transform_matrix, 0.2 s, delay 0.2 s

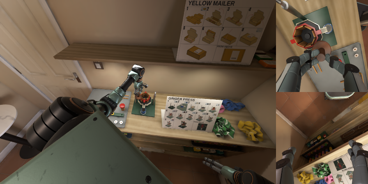R 421 -269 1036, 25 0 -97, 0 100 0, 126, tips 0 -75 146, 12 74 147, -12 74 147. L 520 410 1089, 0 0 -100, -98 -18 0, 12, tips 0 15 145, 12 -14 146, -12 -14 146. Base. Head 41 48. Camera 113 53 1705, 50 44 -74, 66 -75 0
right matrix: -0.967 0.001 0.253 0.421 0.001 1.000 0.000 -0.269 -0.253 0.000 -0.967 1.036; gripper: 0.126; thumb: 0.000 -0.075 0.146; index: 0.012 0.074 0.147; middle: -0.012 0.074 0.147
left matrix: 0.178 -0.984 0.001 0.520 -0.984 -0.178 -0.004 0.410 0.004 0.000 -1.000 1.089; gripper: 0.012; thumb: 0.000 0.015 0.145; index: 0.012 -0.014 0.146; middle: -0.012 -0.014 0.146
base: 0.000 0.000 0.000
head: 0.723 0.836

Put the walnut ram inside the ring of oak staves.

right matrix: -0.967 0.001 0.254 0.421 0.001 1.000 0.000 -0.270 -0.254 0.000 -0.967 1.036
left matrix: 0.215 -0.977 0.004 0.588 -0.977 -0.215 0.004 0.387 -0.003 -0.005 -1.000 1.077; gripper: 0.001; thumb: 0.000 0.000 0.138; index: 0.012 -0.001 0.141; middle: -0.012 -0.003 0.141
head: 0.721 0.837
